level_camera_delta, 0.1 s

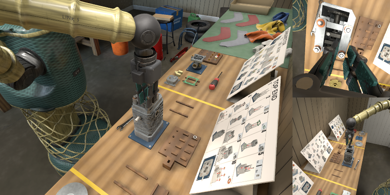R -14 418 468, 0 100 0, 81 0 -59, 21. Base. Camera 655, -3 66 75, 100 4 0

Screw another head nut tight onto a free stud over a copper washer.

R500500500500462500500 B500500500
